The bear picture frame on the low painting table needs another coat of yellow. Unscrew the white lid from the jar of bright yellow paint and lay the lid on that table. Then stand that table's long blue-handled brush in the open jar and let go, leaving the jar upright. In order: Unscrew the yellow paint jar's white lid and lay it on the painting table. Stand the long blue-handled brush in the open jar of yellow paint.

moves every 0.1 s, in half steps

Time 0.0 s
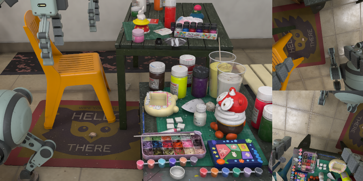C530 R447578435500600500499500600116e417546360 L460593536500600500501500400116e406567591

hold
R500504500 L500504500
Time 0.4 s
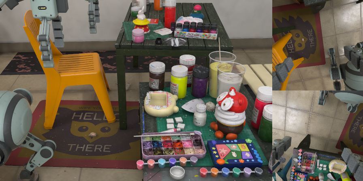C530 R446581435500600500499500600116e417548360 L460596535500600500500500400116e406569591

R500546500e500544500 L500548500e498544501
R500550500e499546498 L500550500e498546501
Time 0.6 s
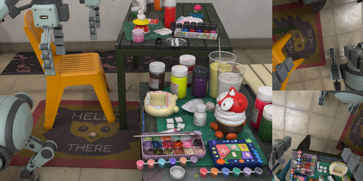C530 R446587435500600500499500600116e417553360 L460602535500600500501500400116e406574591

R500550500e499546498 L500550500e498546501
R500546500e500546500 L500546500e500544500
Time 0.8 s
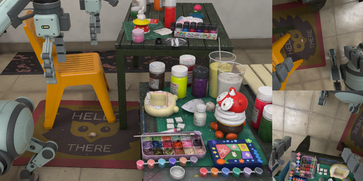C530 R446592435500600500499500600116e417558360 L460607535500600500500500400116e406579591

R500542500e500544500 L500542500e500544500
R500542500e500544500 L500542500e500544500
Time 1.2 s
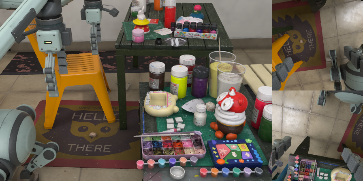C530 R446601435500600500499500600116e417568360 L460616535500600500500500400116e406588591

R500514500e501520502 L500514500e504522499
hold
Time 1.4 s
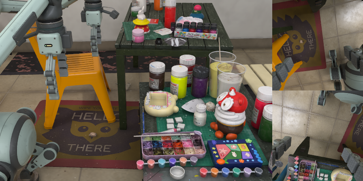C530 R447602435500600500499500600116e417570360 L460617535500600500500500400116e406591591

R500500500
hold
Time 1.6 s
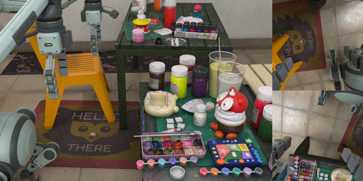C530 R447602435500600500499500600116e417570360 L460617535500600500500500400116e406591591

hold
R507500502500510500496e501486502 L507502496500498497500
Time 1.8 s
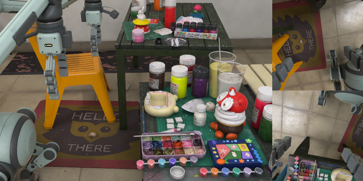C530 R447602435500600500500500600116e417570360 L461617535500600500501500400116e406591591

R518500503500522500484e500470500 L515502490502496493495e504490499
R532498507500538500500e503454503 L526502481504494486500e510482497
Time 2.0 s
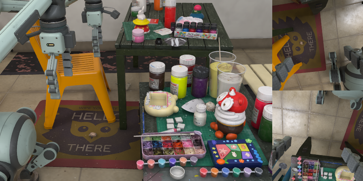C530 R449602435500600500511500599113e417567360 L463617534504600501503501400116e407590590

R546496509500554500469e506446511 L538502474505490478489e515478493
R564494512500574500500e516458523 L552506463507486471500e521472491
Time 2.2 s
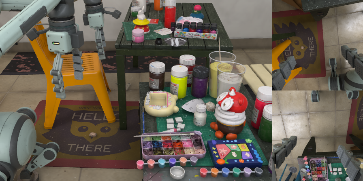C530 R455601436499600499534501594090e418561361 L468618531513599504508503400105e408588590

R577494515502590499478e525478534 L561506455509484467491e531480477
R584494517502600499500e530486543 L570506450511484463500e536496465
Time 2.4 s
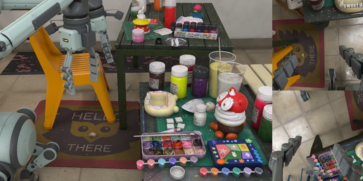C530 R464601438499600500566500575075e421558365 L475618526525596510514506401098e412585587

R585492518499606498494 L573506448510482458490e539510456
R588494519499606498500 L575506446511482457500
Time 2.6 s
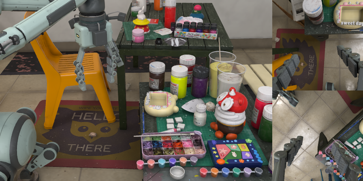C530 R473600440499600500590501543073e425556371 L483619520539591516522507403090e416586582

R589494517500606497500 L575506446511482457490
R589494517500606497500 L577504445511482457500
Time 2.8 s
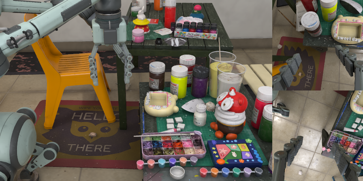C530 R483599442499600500600501504073e428555377 L492620514551583523530508405083e421588575

R588492519500606497500 L575504446510482458491
R584494517500606497500 L573504448510482458500
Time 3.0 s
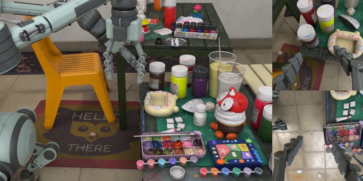C530 R493598444499600500593501464073e432554385 L500620508561573530538507408076e426589568

R575496516499606496500 L572506449510482458494e533510424
R564496515497608497500 L569512459511484463500e527512426
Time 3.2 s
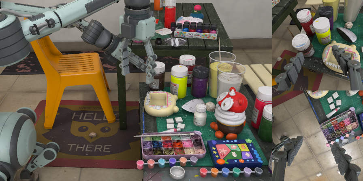C530 R501598446499600500571501430073e434553392 L508621503568562538545504411072e429590559

R549496512499608498500 L568516473509486470500e519514435
R532498507500606497500 L561524486505488478500e512514449
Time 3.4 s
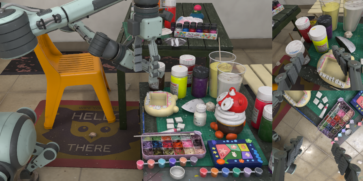C530 R505598447499600500537500407073e436552399 L515623501572554544550502414072e432592551

R518500503500606497500 L554528500503490482500e507514461
R507500502499606498500 L543530509502494490500e501512479
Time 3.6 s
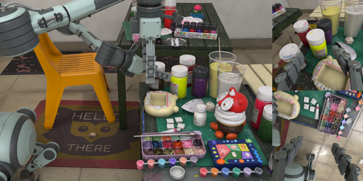C530 R507598447499600500498500400073e437552401 L521626501573549547554501416072e433593546

R501500502499606498500 L533528515502498496497e500510490
R500498500499606498500 L521520513500498497500e499506496
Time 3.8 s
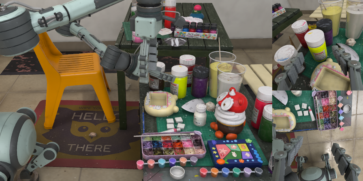C530 R507597447500600500459500409073e437552402 L524629503573548548555501416072e433594545

R500500500500606500500 L513516510
R500500500500606500500 L507508505
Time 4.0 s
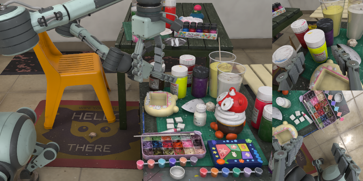C530 R507597447500600500426500433073e437551402 L525630503573548548555500416069e433594544

R500502500500606500500
R500500500500602500500
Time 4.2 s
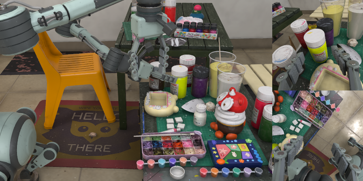C530 R507597447500600500406500467073e437551402 L525630504573548548555500416069e433594544

R500500500500598500500
R500500500500582500500
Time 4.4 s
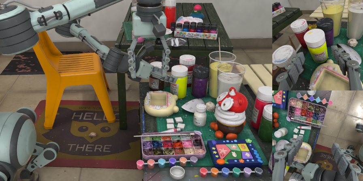C530 R507597447500600500400500502073e436551402 L525630504573548548555500416069e433594545

R500500500500564500500
R500500500500546500500
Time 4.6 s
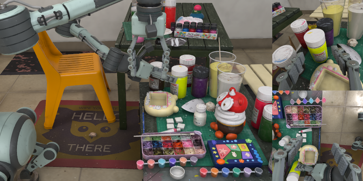C530 R507597447500600500403500524073e436551402 L525630504573548548555500416069e433595545

R500500500500528500500
R500500500500514500500
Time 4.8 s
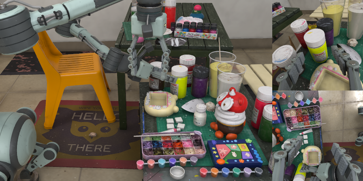C530 R507597447500600500405500532073e436551402 L525630504573548548555500416069e433595545

hold
hold
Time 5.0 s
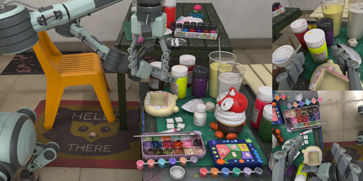C530 R507597447500600500406500533073e436551402 L525630504573548548555500416069e433595545

L505504503
L512508508
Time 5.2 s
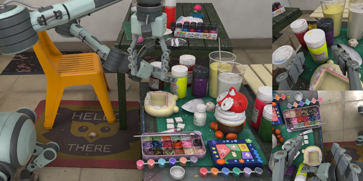C530 R507597447500600500406500533073e436551402 L526631504573548548555500416069e433595545

L524516517500502500500
L533522522
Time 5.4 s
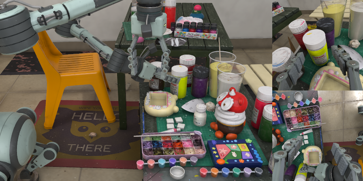C530 R507597447500600500406500533073e436551402 L529633506573548548554500416069e433595545

L536526525500502500500
L535526523
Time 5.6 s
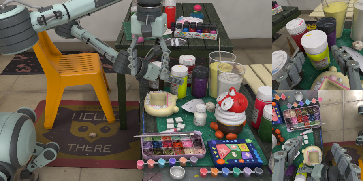C530 R507597447500600500406500533073e436551402 L533635509574548548554500416069e433596544

L531522522
L525516515
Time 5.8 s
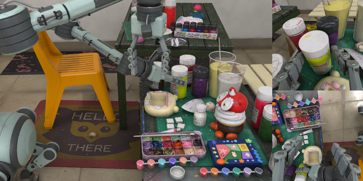C530 R507597447500600500405500533073e436551402 L536638511574548547554500416069e433596543

L519510510
L511506507
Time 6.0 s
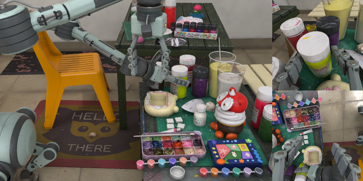C530 R507597447500600500405500533073e436551402 L538639513574548547554500416069e433597542

hold
L500502500
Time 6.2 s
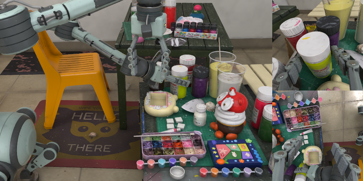C530 R507597447500600500405500533073e436551402 L538639513574548547554500416069e433597542

L500502500500502500460
L501500502500500500460
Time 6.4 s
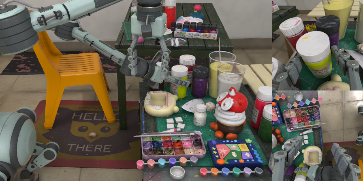C530 R507597447500600500405500533073e436551402 L538639513574548547553500415069e432597542

L501498502500500500460
L500500500500500500460
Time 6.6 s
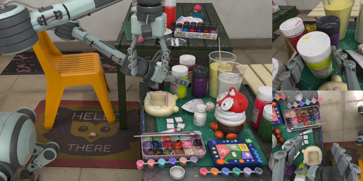C530 R507597447500600500405500533073e436551402 L539639513574548547553500415061e433597542

L499500498500500500490
L499500498500500500490
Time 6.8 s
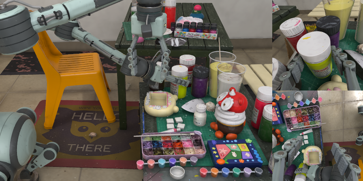C530 R507597447500600500405500533073e436551402 L538639513574548547554500416061e433597542

L500498500500500500490
L500492500
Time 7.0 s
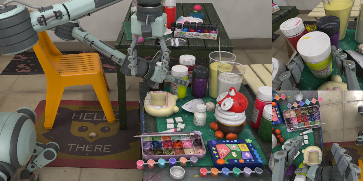C530 R507597447500600500405500533073e436551402 L538639513574548547554500416061e432597542

L500480500
L500458500e506476511
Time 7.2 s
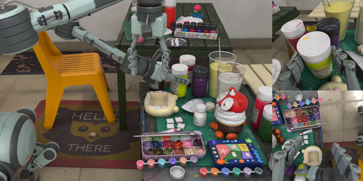C530 R507597447500600500405500533073e436551402 L538636513574548547553500416061e433596543

L500444500
L500438500
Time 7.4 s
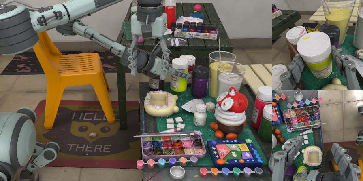C530 R507597447500600500405500533073e436551402 L538630513574548547553500415061e433593544

L500442500
L500456500500500500500
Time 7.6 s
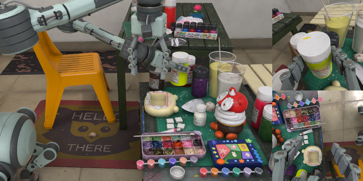C530 R507597447500600500405500533073e436551402 L538624513574549547553500415061e434590545

L500472500
hold
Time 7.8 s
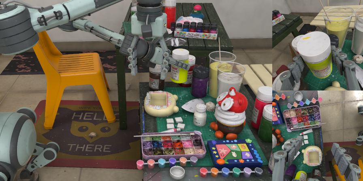C530 R507597447500600500405500533073e436551402 L538622513574549547553500415061e434589546

hold
L500498500
hold
L499498498
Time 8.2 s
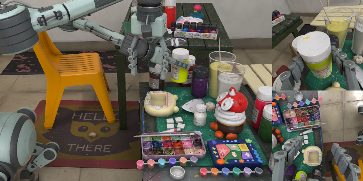C530 R507597447500600500405500533073e436551402 L538622513574549547553500415061e434589546

L492498494
L481498487
